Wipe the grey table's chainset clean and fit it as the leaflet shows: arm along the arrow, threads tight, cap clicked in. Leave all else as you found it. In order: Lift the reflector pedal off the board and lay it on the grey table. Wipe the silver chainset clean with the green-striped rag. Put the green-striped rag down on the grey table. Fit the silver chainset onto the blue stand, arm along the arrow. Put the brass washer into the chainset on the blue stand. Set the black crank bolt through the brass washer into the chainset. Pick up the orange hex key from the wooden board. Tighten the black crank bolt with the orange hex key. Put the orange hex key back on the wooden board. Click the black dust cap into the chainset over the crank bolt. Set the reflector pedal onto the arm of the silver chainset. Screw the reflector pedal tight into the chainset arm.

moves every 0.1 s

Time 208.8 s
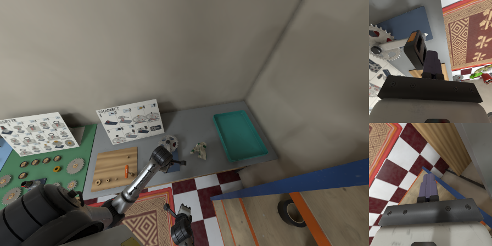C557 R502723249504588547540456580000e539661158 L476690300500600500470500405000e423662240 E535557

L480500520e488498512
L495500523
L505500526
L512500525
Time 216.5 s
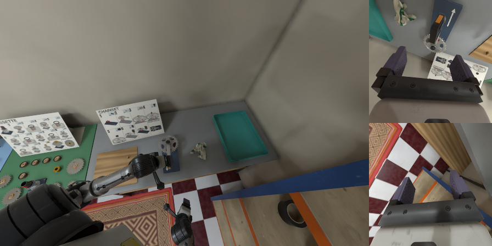C557 R502723249504588547540456580081e539661158 L475666300524590535405530487094e391650257 E535557

hold
hold
hold
hold
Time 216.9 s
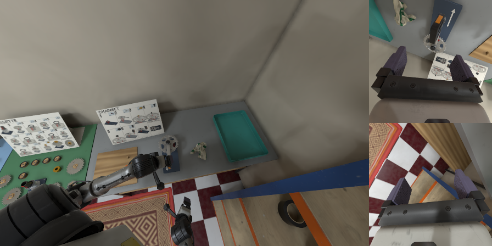C557 R502723249504588547540456580094e539661158 L475666300524590535405530487094e391650257 E535557

hold
hold
hold
hold
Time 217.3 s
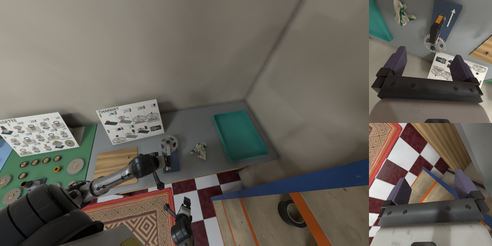C557 R502723249504588547540456580094e539661158 L475666300524590535405530487094e391650257 E535557

hold
hold
hold
hold
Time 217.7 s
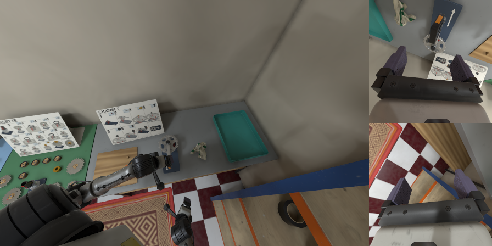C557 R503723249504588547540456580094e539661158 L475666300524590535405530487094e391650257 E535557

done
